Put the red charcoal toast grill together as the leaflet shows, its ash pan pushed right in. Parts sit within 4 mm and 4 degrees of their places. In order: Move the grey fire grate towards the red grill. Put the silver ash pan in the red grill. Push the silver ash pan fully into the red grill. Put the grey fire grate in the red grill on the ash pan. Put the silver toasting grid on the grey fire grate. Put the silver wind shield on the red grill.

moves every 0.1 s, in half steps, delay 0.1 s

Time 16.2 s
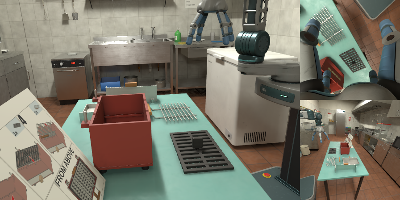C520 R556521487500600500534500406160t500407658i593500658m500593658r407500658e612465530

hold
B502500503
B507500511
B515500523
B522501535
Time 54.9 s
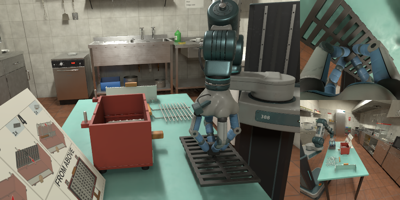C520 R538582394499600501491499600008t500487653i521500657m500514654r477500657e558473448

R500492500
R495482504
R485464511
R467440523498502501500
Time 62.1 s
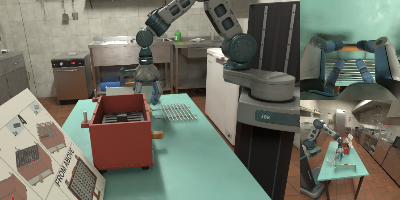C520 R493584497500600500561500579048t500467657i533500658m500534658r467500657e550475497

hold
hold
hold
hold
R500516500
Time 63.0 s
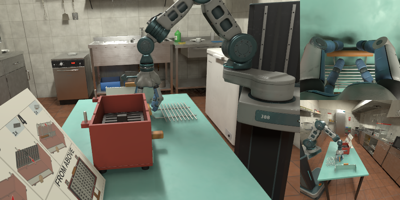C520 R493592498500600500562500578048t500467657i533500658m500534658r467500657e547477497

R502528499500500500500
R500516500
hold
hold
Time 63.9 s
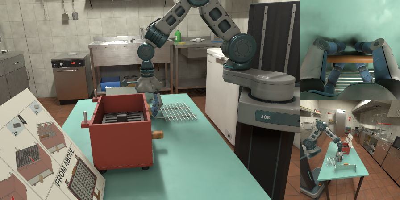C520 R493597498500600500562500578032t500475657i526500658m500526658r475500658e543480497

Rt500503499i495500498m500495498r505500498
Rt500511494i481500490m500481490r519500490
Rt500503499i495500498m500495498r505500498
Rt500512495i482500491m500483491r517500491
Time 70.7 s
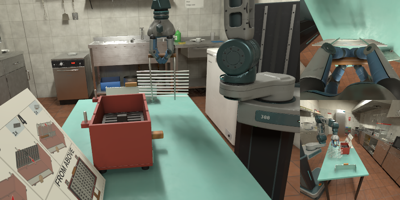C520 R508539496500600509433493574000t500490653i509500654m500509654r491500654e564465446

R453452475520436504500
R453448470518438505500
R452444465517438507500
R450440459516438510500
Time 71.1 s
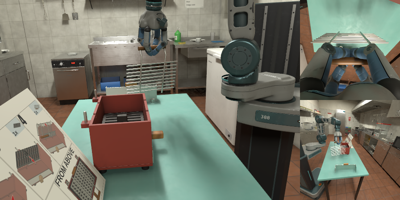C520 R497530491491597521408484535000t500490653i509500654m500509654r491500654e565465443

R449438449514438510500
R448440441509440510500
R449446430507442508500
R451452421505446509500
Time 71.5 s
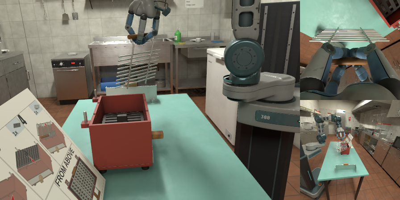C520 R486517480474594522404476490000t500490653i509500654m500509654r491500654e568465441

R452462412504452507500
R455472409502458506500
R456484405499462502500
R460492404499466502500
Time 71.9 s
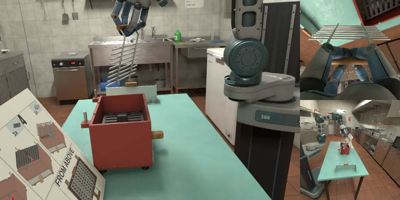C520 R475510462463592514415473456000t500490653i509500654m500509654r491500654e568465440

R462500405498468501500
R464504409500472500500
R468506424500476500500
R474506435498480501500
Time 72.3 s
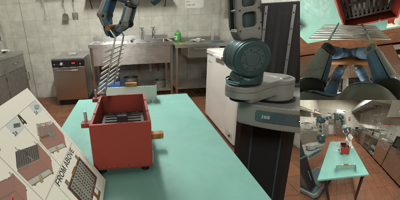C520 R467509442461592505427473437000t500490653i509500654m500509654r491500654e562465438

R480504450498484501500
R483502459498486501500
R488500466499490502500
R490500476499492502500
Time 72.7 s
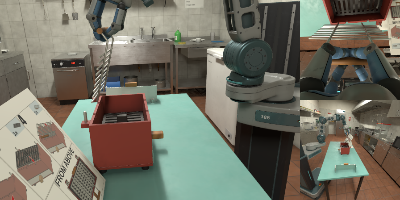C520 R462511430461592500436473428000t500490653i509500654m500509654r491500654e558466436

R494498481500494500500
R493498483500494500500
R494498481500494500500
R495498483
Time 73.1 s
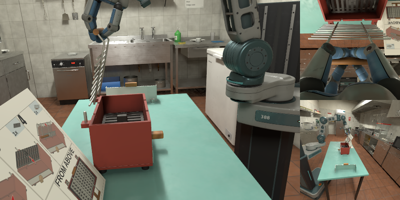C520 R460511426461592498440473425000t500490653i509500654m500509654r491500654e556467435

R496498489498498501500
hold
hold
hold
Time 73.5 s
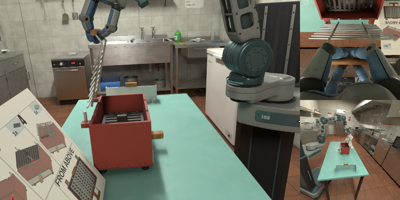C520 R459511423461592496441472424000t500490653i509500654m500509654r491500654e554467435

R503500503
R504504507
R504506507
R504508505
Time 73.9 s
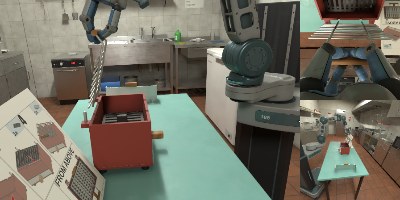C520 R459512424461592496441472424000t500490653i509500654m500509654r491500654e555467435

R502510501
R500510500
R500510500
R498508501
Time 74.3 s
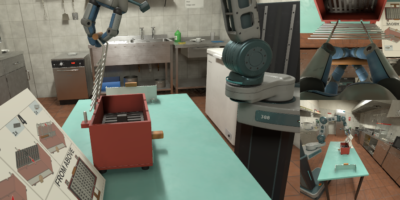C520 R460514424461592496441472424000t500490653i509500654m500509654r491500654e556467436

R500504500
hold
hold
hold
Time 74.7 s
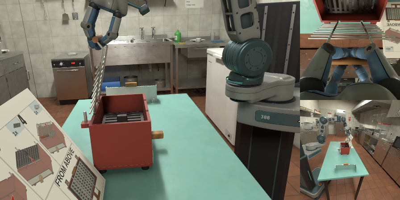C520 R459516424461592496441472424000t500490653i509500654m500509654r491500654e556467436

R493502498
R486506496
R484510495
R484510495
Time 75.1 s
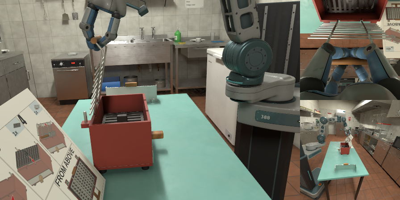C520 R458517424461592496441472424000t500490653i509500654m500509654r491500654e554467436

R491510497
R498512499
R507510502502500499500
R515506502501500498500
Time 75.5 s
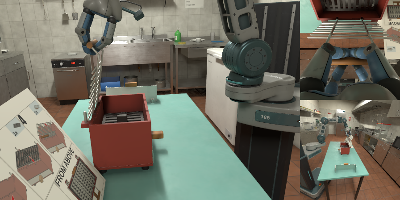C520 R456520423461592496441472424000t500490653i509500654m500509654r491500654e552468435

R528508502501500496500
R541510504500500494500
R558514505501500489500
R573524505502500487500
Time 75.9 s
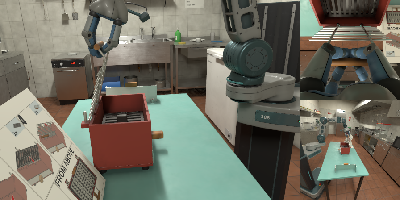C520 R461522423463593497440474424000t500491653i509500654m500509654r491500654e557466435

R581534506502500485500t500517489i472500478m500472478r527500479
R586540507501500483500t500519487i469500475m500469475r530500476
R584550508500500481500
R580558507502500480500
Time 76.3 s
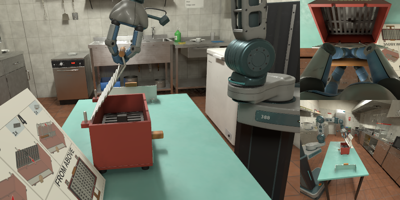C520 R478528425472596498438480424000t500490653i509500654m500509654r491500654e567465435

R573564507502500480500
R567570507503500482500
R558578505501500483500
R549580504501500483500
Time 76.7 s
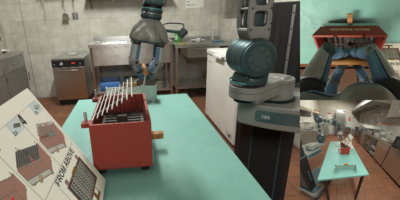C520 R494542426485599499436489424000t500490653i509500654m500509654r491500654e574465435

R537572503501500483500
R526560503502500487500
R518546503501500491500
R513534500500500494500
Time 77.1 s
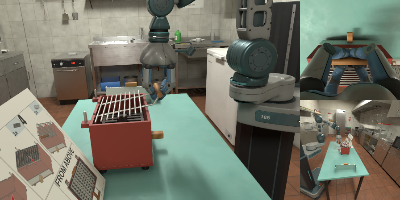C520 R502558427496600500436497423000t500490653i509500654m500509654r491500654e571465434

R507526502500500494500
R504518501
R502510499
hold
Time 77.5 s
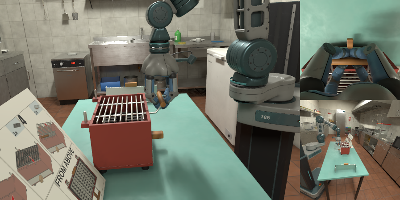C520 R504564427500600500436500423000t500490653i509500654m500509654r491500654e568465434

hold
Rt500516490i473500479m500473479r526500480
Rt500501497i491500492m500491492r508500492
Rt500484503i515500502m500514502r485500502
Rt500479504i523500504m500523504r477500504
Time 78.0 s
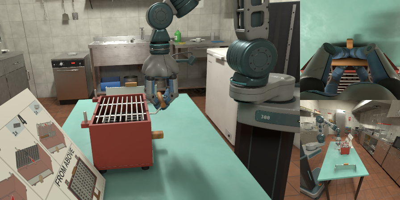C520 R504564427500600500436500423001t500490653i509500654m500510654r491500654e568465434

Rt500481504i521500504
hold
hold
hold
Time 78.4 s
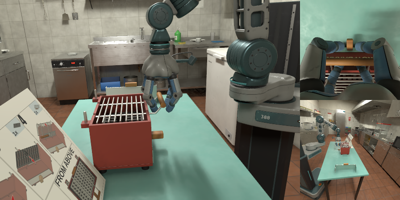C520 R504564427500600500436500423043t500468657i531500657m500531657r470500657e568465434

hold
hold
R500480500
R501458502
R500440508
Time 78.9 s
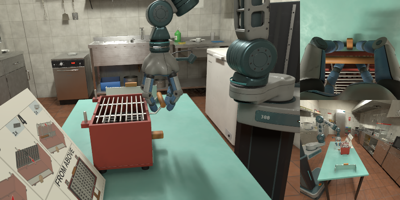C520 R504562427500600500436500423046t500467657i532500657m500532658r468500657e568465434

R496434522499500498500
R490446555
R485464588
R477484610499500498500
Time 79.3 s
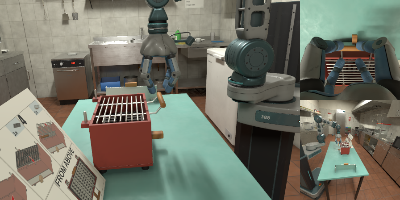C520 R503550435500600500436500423046t500467657i532500657m500532658r468500657e572465437

R471498616
R467510619501502498500
R465518617
R464522616502502499500
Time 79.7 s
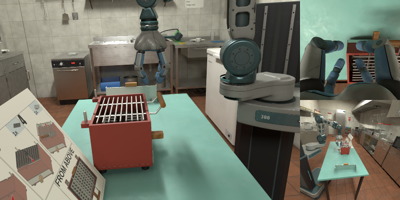C520 R497550460502600499435501424046t500467657i532500657m500532658r468500657e566465444

R464524616500504500500
R464524616501504502500
R466522615
R466520615
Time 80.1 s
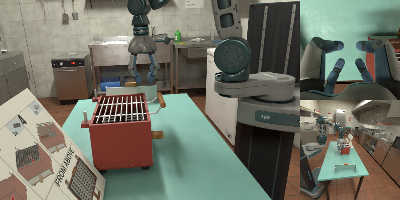C520 R489555484502600499434501425046t500467657i532500657m500532658r468500657e553466457

R464520616502502501500
R463520618
R464518616501502504500
R464518616501502504500
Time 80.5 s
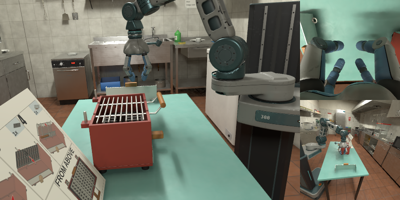C520 R482559509502600500433501426046t500467657i532500657m500532658r468500657e541470472

R464518616
R465520611501502502500
R467520604
R474514585501502502500
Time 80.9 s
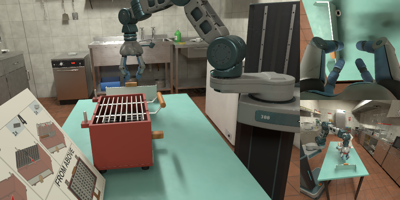C520 R475563533501600499432500426046t500467657i532500657m500532658r468500657e532479490

R481510560
R488504529
hold
R500498500
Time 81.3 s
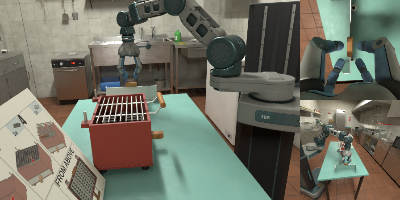C520 R471565544501600499432500427046t500467657i532500657m500532658r468500657e527487501

hold
R500502500
R499516498
R499530498
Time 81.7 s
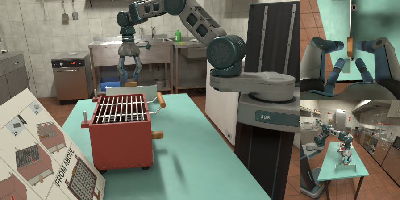C520 R471565544500600500432500427046t500467657i532500657m500532658r468500657e527486500

R500540500
R500540500
R499534498502500501500
R501526498
